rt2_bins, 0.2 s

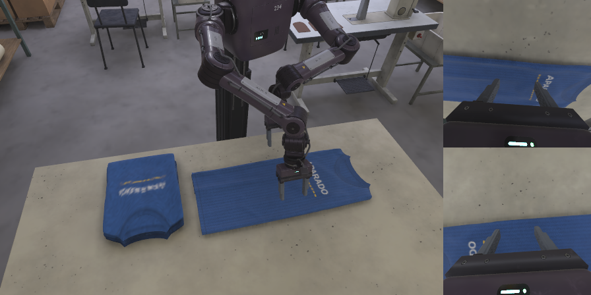R 652 -231 113, 33 -10 -94, -31 -95 0, 73. L 426 -114 114, 33 -10 -94, 31 95 0, 75. Base. Camera 1046 -749 1000, -59 34 -73, 51 86 -1

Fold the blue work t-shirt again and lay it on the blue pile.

0 129 128 122 128 128 128 85 129 124 123 128 128 128 81 128 128 128
